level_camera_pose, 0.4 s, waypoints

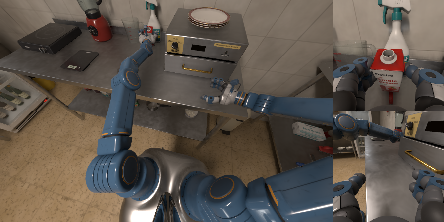R 212 407 369, -81 21 55, 56 0 83, 85, tips 0 -55 116, 15 53 117, -15 53 117. L -127 386 875, 1 -1 100, 100 -3 -1, 47, tips 0 36 116, 16 -35 117, -15 -32 117. Camera 495, 0 85 52, 100 0 0
R553602342419521555556500583085t500500500i500500500m500500500 L468596469501499600600497499047t500500500i500500500m500500500

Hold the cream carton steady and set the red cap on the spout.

R553602342419521555556500583086t500499500 L468596467498505600600498502032t500491498i499510497m500504499
